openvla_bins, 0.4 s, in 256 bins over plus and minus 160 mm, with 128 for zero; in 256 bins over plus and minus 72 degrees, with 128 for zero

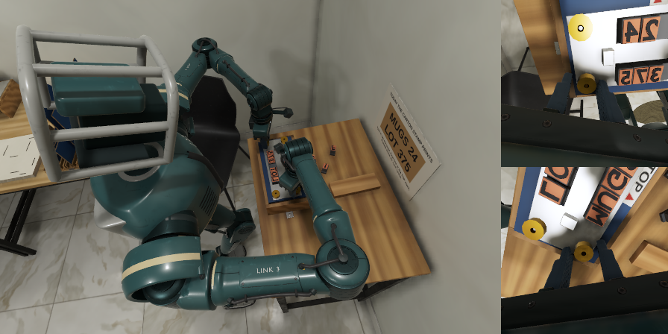R 148 69 846, 14 52 84, 67 -67 31, 35. L 55 -95 964, 13 53 84, -20 84 -50, 35. Base. Camera 856, -14 -53 -84

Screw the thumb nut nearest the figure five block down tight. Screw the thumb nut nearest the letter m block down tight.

128 128 128 116 80 51 82 128 128 128 116 79 52 82 128 128 128
